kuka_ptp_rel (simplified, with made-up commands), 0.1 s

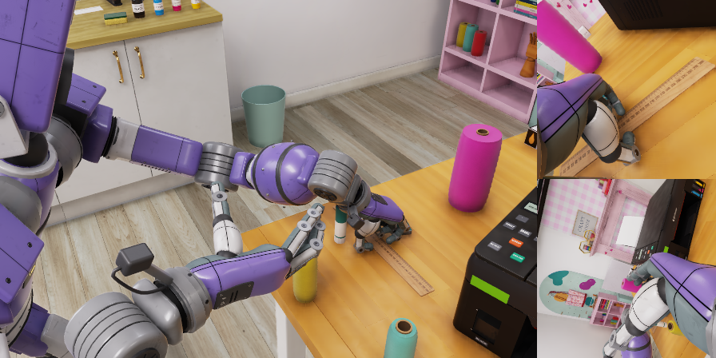R joints 59 47 13 128 -91 60 -78, 472 -170 319, 13 98 14, 96 -9 -26, 96, tips 15 -12 123, 21 106 124, 4 106 125, -13 107 122. L joints 91 12 -47 75 15 -96 56, 670 100 -4, -2 4 -100, -93 -38 0, 17, tips 17 -23 106, 17 -68 107, 6 -44 74, -10 -40 66. Torso joints 372. Camera 498 -625 674, -4 82 -58, 100 2 -4

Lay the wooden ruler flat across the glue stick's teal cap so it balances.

L: GRIP(12.1)
L: SET_index({index_x -0.5, index_y 1.7, index_z 0.8})
